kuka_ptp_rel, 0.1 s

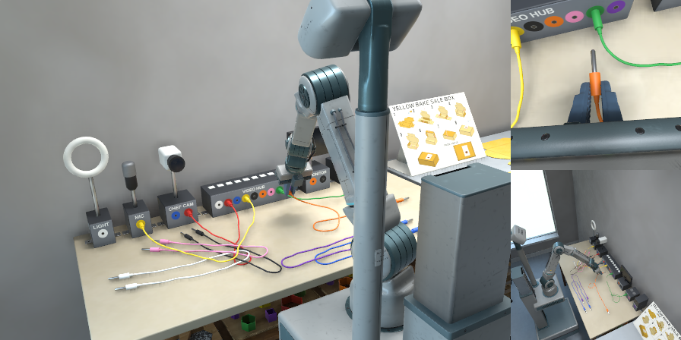R joints -17 24 -28 114 33 18 -28, 615 -62 94, 49 -7 -87, -13 -99 1, 12. Torso joints 420. Base. Camera -633 593 703, 86 -37 -35, -41 -91 -6

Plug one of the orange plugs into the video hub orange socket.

PTP_REL {A1 0.50, A2 1.88, A3 1.93, A4 -1.66, A5 0.42, A6 -0.31, A7 -1.25}
GRIP(0.0)
